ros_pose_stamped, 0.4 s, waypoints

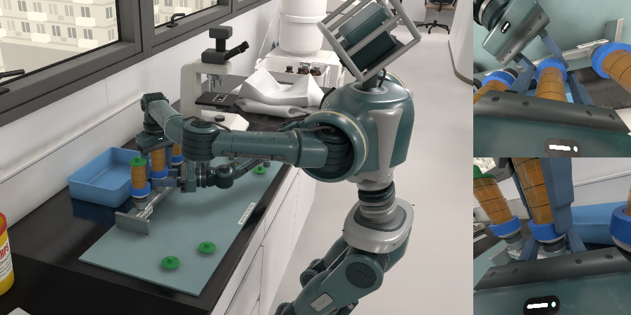R 566 262 949, 81 58 0, 58 -81 2, 49. L 560 262 987, 0 -1 -100, 30 95 -1, 69. Base. Camera -269 1227 1662, 44 -77 -45, -86 -51 3
right_pose: {position: {x: 0.5657, y: 0.2621, z: 0.9492}, orientation: {x: -0.672, y: -0.222, z: -0.674, w: 0.210}}
right_gripper: {position: 0.0492}
left_pose: {position: {x: 0.5603, y: 0.2617, z: 0.9870}, orientation: {x: 0.153, y: 0.988, z: -0.007, w: 0.002}}
left_gripper: {position: 0.0686}
base: {forward: 0.0000, left: 0.0000, turn_left: 0.000}

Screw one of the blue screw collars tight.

right_pose: {position: {x: 0.5661, y: 0.2615, z: 0.9488}, orientation: {x: -0.672, y: -0.222, z: -0.675, w: 0.209}}
right_gripper: {position: 0.0394}
left_pose: {position: {x: 0.5601, y: 0.2620, z: 0.9861}, orientation: {x: -0.090, y: 0.996, z: -0.008, w: 0.002}}
base: {forward: 0.0000, left: -0.0001, turn_left: 0.000}
